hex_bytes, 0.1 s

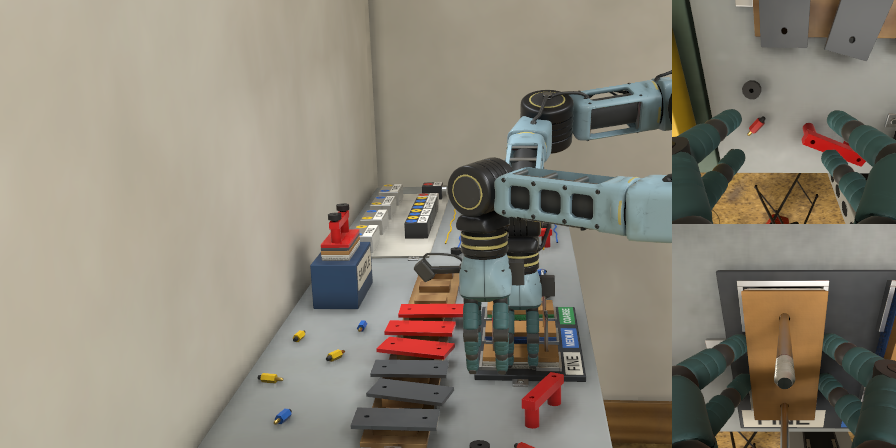R 256 566 1397, 0 100 0, 18 0 98, 53, tips 19 -34 131, 19 35 131, -19 35 131, -19 -34 131. L 171 470 1166, 1 100 0, 19 -1 98, 65, tips 19 41 131, 19 -41 131, -19 -41 131, -19 40 131. Base. Camera 596, -2 24 97, 100 6 0

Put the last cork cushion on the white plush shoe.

80480575480080080074C8007EF8018008008008008008008007EF80191D7F78318017FF7F06A4800800800800800800800800800800800800800800800
